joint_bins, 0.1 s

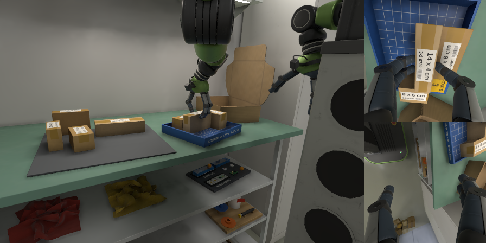R joints 2 -49 138 -1 -109 -2, 174 -225 179, 34 0 -94, 94 0 34, 126, tips 0 -75 146, 12 74 147, -12 74 147. L joints -43 9 77 -35 -67 -113, 464 -59 80, -2 -1 -100, 96 27 -2, 35, tips 0 26 145, 12 -26 146, -12 -26 146. Torso joints 840. Base. Camera -221 439 277, 82 -51 -27, -52 -85 4

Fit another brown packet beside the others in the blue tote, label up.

128 128 128 128 128 128 255 128 128 128 128 128 128 128 128 128 128 128 128 128 128 128 40 128 128 128 128 128 128 128 128 128 128 128 128 128
